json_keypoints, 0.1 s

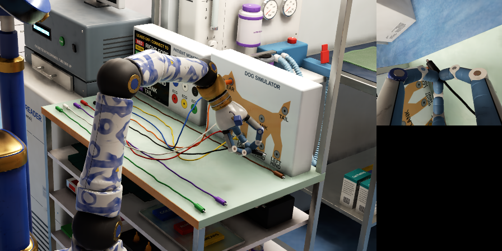R 544 18 111, 38 -44 -81, -48 66 -58, 3, tips 0 -10 131, 9 3 133, -9 3 133. Base. Camera -536 -1068 842, 57 72 -40, 80 -60 5
{"arm": {"points": [498.7, 70.6, 208.6, 549.5, 10.1, 117.5, 538.5, 25.2, 104.2], "thumb": [0.0, -9.8, 130.9], "index": [9.0, 3.4, 133.2], "middle": [-8.5, 2.9, 133.2]}, "base": [0.0, 0.0, 0.000]}

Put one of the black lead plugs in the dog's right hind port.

{"arm": {"points": [513.0, 80.8, 225.3, 573.7, 27.8, 135.9, 562.6, 39.2, 123.8], "thumb": [0.0, -10.4, 131.3], "index": [6.0, 3.4, 131.2], "middle": [-5.5, 2.9, 131.2]}, "base": [0.1, 0.0, 0.000]}
